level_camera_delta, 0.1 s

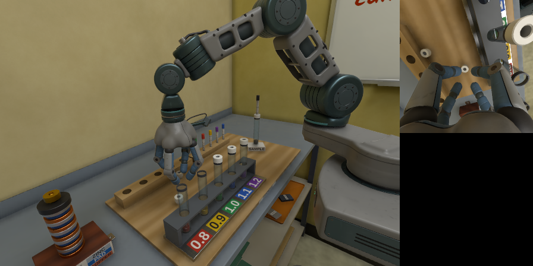R -75 309 489, 0 100 0, -28 0 -96, 36, tips 0 -28 158, 27 0 157, 0 27 158, -28 0 157. Base. Camera 424, -2 36 93, 100 6 0

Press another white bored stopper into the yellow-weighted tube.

R493517500500484500501t500499499i500500500m500501500r500500500 B500500500
